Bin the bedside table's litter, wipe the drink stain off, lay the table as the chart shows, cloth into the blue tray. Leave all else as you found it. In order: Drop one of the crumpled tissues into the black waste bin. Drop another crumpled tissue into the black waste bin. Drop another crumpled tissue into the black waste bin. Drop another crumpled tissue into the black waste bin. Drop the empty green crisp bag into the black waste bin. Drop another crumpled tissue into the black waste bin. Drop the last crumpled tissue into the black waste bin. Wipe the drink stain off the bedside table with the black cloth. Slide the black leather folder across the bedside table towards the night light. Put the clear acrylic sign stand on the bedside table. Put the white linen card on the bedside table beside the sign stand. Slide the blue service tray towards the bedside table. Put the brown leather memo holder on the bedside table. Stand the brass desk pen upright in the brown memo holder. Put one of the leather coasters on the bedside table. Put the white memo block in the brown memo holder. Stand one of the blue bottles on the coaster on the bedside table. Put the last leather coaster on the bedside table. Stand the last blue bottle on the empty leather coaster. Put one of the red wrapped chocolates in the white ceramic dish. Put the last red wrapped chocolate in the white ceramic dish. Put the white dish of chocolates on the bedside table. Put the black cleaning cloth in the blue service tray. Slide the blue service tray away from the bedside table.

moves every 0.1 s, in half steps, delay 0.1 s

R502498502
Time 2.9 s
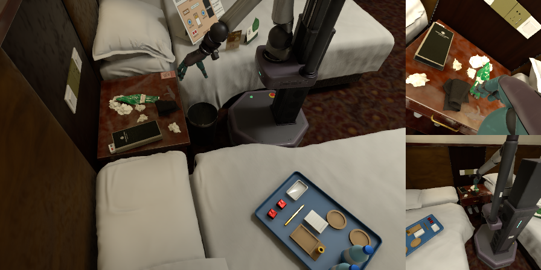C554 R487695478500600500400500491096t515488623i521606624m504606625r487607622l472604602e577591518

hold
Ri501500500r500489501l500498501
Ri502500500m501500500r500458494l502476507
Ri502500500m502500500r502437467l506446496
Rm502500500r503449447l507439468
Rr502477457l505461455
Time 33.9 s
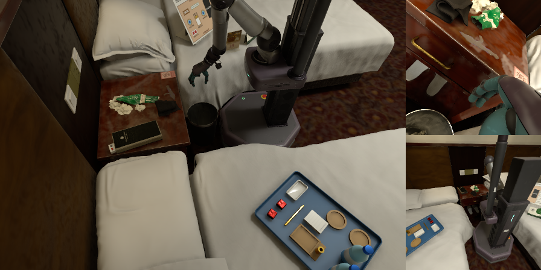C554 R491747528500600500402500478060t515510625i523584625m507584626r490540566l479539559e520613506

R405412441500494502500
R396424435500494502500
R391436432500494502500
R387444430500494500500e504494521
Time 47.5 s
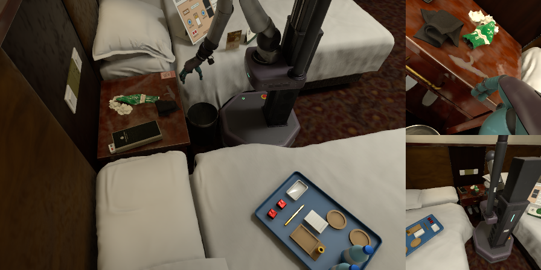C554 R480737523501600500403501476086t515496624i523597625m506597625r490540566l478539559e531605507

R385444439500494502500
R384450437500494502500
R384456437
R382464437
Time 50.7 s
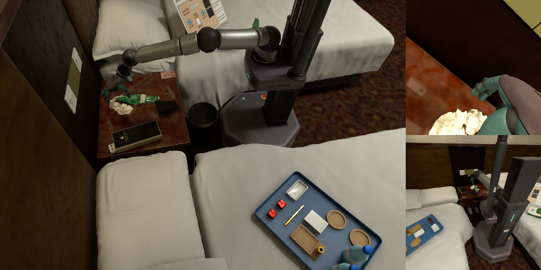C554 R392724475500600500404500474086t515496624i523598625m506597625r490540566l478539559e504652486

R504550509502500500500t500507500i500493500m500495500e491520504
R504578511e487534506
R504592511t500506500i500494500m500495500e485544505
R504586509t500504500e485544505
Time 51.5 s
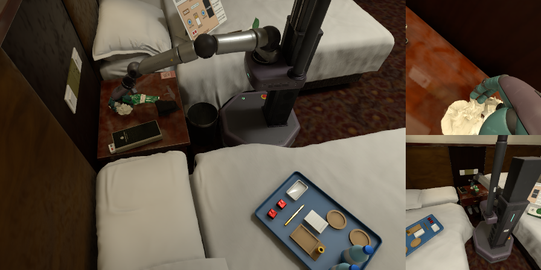C554 R393744476501600501404501474072t515504624i523590625m506591625r490540566l478539559e501660487

Rt500506500i500494500m500495500
hold
Ri500494500m500495500
Rt499505500i500494500m500495500
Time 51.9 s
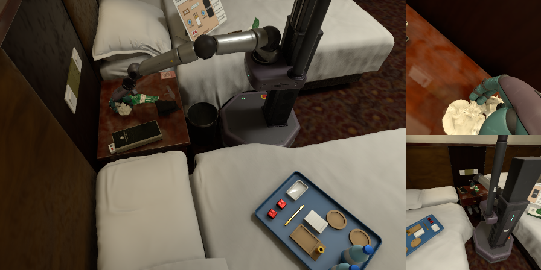C554 R393745476500600500404500474063t516508624i523586625m506587625r490540566l478539559e501661487

Rt499505500m500495500
Ri500495500m500495500
Rt500504500i500495500m500495500
Rt500504500m500495500
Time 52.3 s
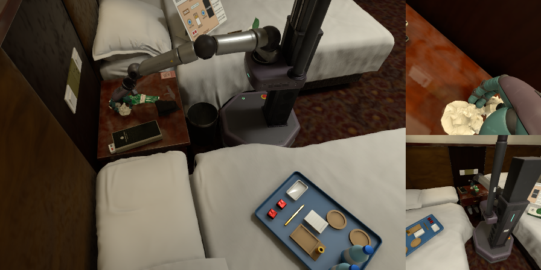C554 R393745476500600501404500474052t515513624i523580625m506581625r490540566l478539559e501661487

Rt500504500i500495500m500495500
Rt500504500m500495500
Rt500504500i501496500m500495500
Rt500504500i501496500m500495500
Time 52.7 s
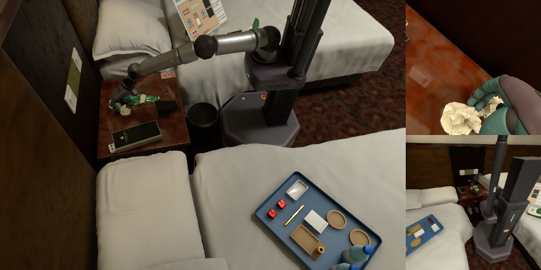C554 R393745476500600501404500474042t515518624i523574625m506575625r490540566l478539559e501661487

Rt500504500i500496500m500495500
Rt500504500i500496500m500495500
Rt500504500i500496500m501495500
Rt500504500i500496500m501495500
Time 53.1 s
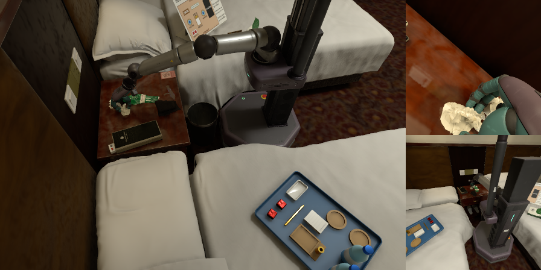C554 R393745476500600501404500474032t515522624i524569625m506568625r490540566l478539559e501661487

Rt500504500i500496500m500495500
Rt500504500i500496500m500495500
Rt500504500i500496500m500495500
Rt500504500i500496500m500495500
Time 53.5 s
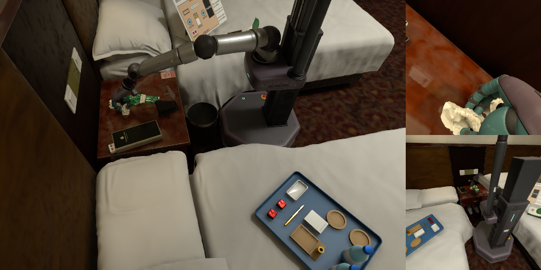C554 R393745476500600501404500474022t515527624i524564625m506562625r490540566l478539559e501661487

Rt500504500i500496500m500495500
Rt500504500i500496500m500495500
Rt500505500i500496500m500495500
Rt500505500i500495500m500495500
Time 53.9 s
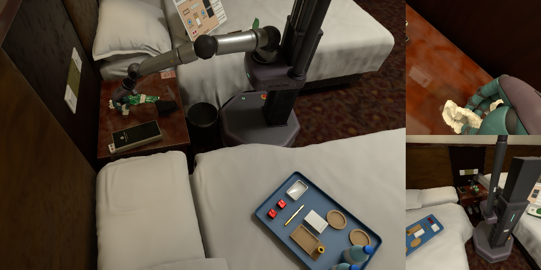C554 R393745476500600501404500474011t515531624i524559625m506556625r490540566l478539559e501661487

Rt500505500i500495500m500495500
Rt500505500i500495500m500495500
Rt500505500i500495500m500495500
Rt500505500i500495500
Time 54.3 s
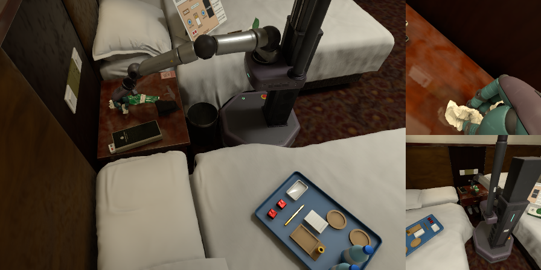C554 R393745476500600501404500474000t515537625i524554625m507550626r490540566l478539559e501661487

Rt500507500i500495499
Ri499496499
Rt500511497i498496499m499494497r500500499
Rt501517493i497493497m498491495r500500497l501500497
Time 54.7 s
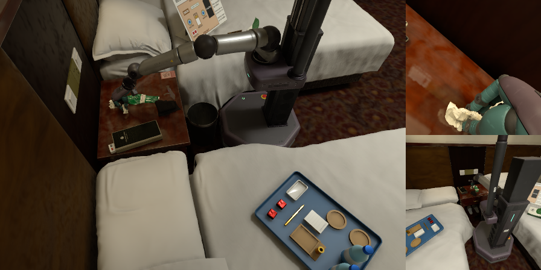C554 R393744476500600501404500474000t516538626i525550626m507550627r490540566l478539559e501661487

Rt501523491i497490496m498489494
Rm499489494r500500497
Rr500500497l501501498
Rl501501498
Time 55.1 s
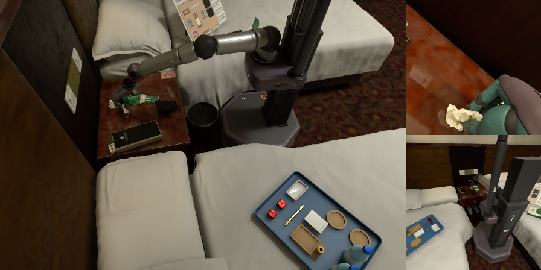C554 R393744476500600501404500474000t515539625i525549625m505549626r490540563l479539557e501661487

Rr500500497l500500498
Rl500500498
Rr500501497l500500498
R502484502l500501498
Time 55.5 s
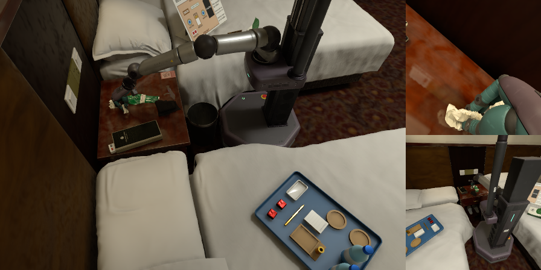C554 R393744476500600501404500474000t517539626i525549625m508549627r490540560l479540554e501661487

R504458503r500501498l500501498
R520434512r500501498
R555428531l500501499
R590444550r500501499l500501499
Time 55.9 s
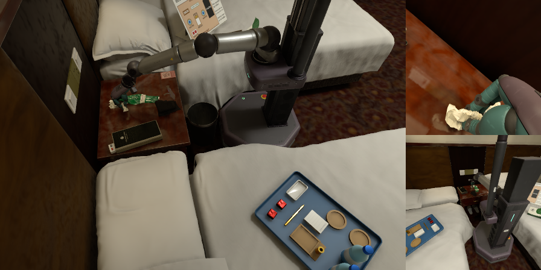C554 R393740477500600501404500474000t517539626i525549625m508549627r490541557l478541552e502657487

R614464563500498500500r499501499e553360520
R628480565
R631488570500496500500
R634492568
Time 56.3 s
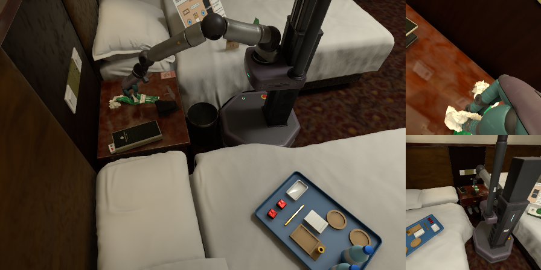C554 R409732486499600500404500473000t517539626i525549625m508549627r490543556l478542551e511635489

R633496570
R632502568
R624506566e535428613
R620512564e533446594
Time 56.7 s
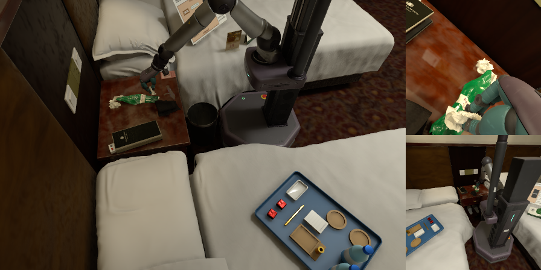C554 R431731497499600500404499472000t517539626i525549625m508549627r489543556l478542551e518616503

R617518561500500498500e534462543
R617524559e532476494
R617528561500502498500e526486468
R620532566500504500500
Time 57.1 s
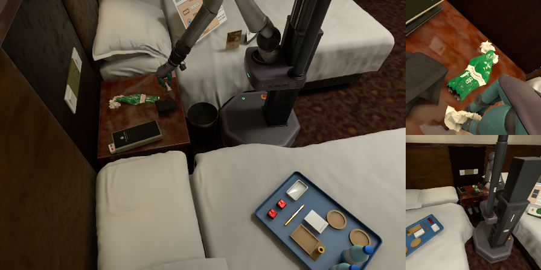C554 R450734507500600500404500472000t517539626i525549625m508549627r489543556l478542551e524609512

R621538568500506500500
R621546568500506500500
R618554565500506500500
R612564562500506500500
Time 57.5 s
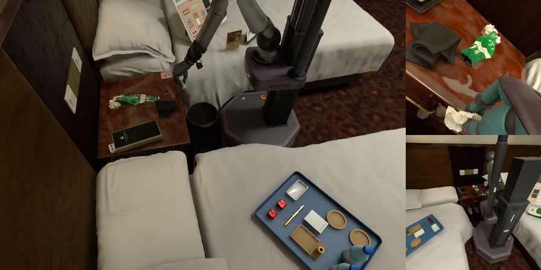C554 R470740518500600500403500475000t517539626i525549625m508549627r489543556l478542551e526608507

R605574557500506500500e427572486
R594586551500506500500
R581598544
R566606537500504500500
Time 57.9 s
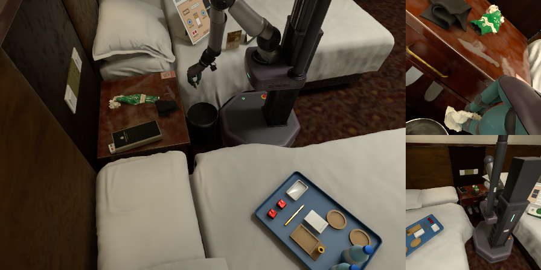C554 R488752527500600499402499478000t517539626i525549625m508549627r489543556l478542551e516619505

R550614528
R537618519500502500500e423650508
R524620511e440648507
R513620505e454640505
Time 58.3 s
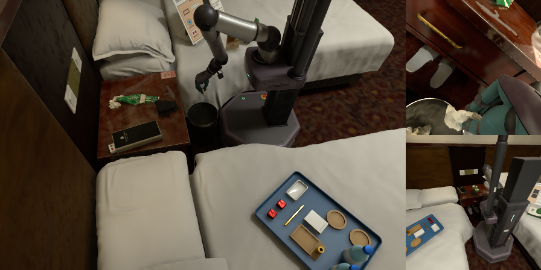C554 R497770532500600500402500480000t517539626i525549625m508549627r489543556l478542551e500642507

R507618503e466630510
R504618501e476626508
R502618500
R502614500
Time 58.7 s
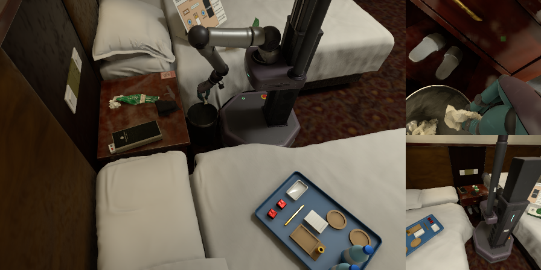C554 R499790533500600500402500480000t517539626i525549625m508549627r489543556l478542551e493665508

R500600500
R502582500t500521492
R500552500t500515494i497496498m498495496r500500502l500499501
R502526500t499500498i498508501m499508499r500499504l501499502
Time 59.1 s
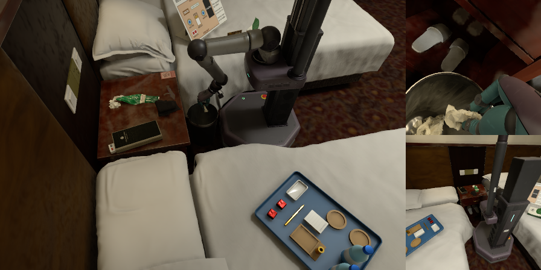C554 R499807533500600500402500480000t517539626i525549625m508549627r489543556l478542551e492682511

Rt498489499i499512500m499516500r501498508l501498507
Rt498486500i499516500m499517500r500499505l501498505
Ri500513499l500499503
Ri500507500r500500502l500500502
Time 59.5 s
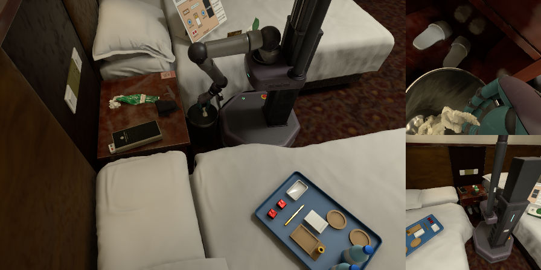C554 R499811533500600500402500480015t515531624i524560626m507563626r490541563l479540556e492685511

Rr500499503
Rr500500502
Rr500500502l500500501
Rr500500501
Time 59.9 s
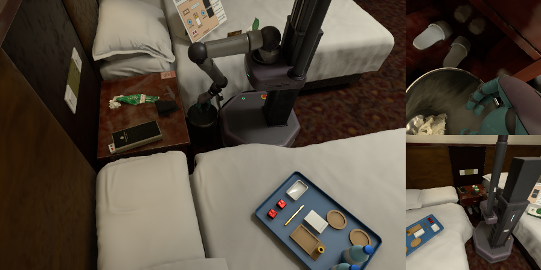C554 R499811533500600500402500480027t515526625i524567625m506568626r490540565l478540558e492685511

Rt500501500
Rl501500501
hold
hold
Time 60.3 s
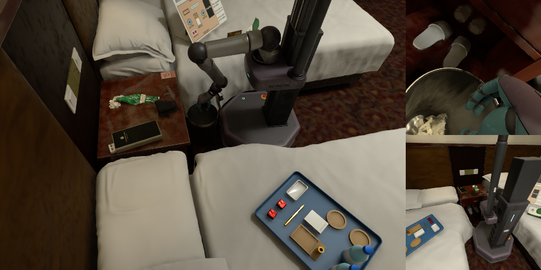C554 R499811533500600500402500480026t515526625i524567625m506568626r490540566l478539559e492685511

hold
hold
R500500500
hold
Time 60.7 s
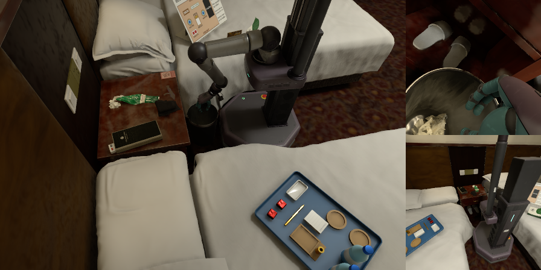C554 R499811533500600500402500480026t515527625i524567625m506568626r490540566l479539560e492685511

hold
R500472500
R500440500
R498402500
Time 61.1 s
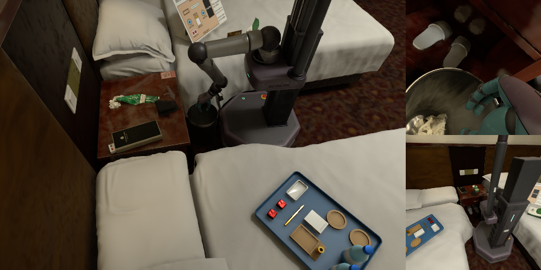C554 R499810533500600500402500480026t515527625i524567625m506568626r490540566l479539560e492684511

R500378500e506382481
R500362500e514362478
R502356500e526354481
R500356500500502500500e538344485
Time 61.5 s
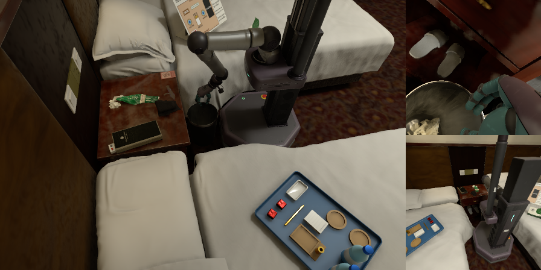C554 R498792533500600500402500480026t515527625i524567625m506568626r490540566l479539560e493667508

R496356497500504500500e555336490
R487356493498508500500e575328490
R476358489498514500500t500495500i500505500m500505500
R460364484498522500500t500483500i500517500m500517500
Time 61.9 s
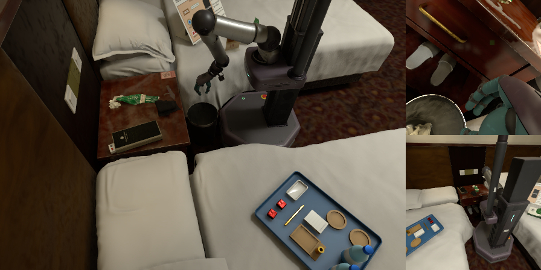C554 R497768532500600500402500482026t515527625i524567625m506568626r490540566l479539560e501640506

R447370478498528500500t500472500i500528500m500523500
R432382471496536501500t500474500i500525500m500525500
R419392466496542501500m500516499
R411408463496546501500
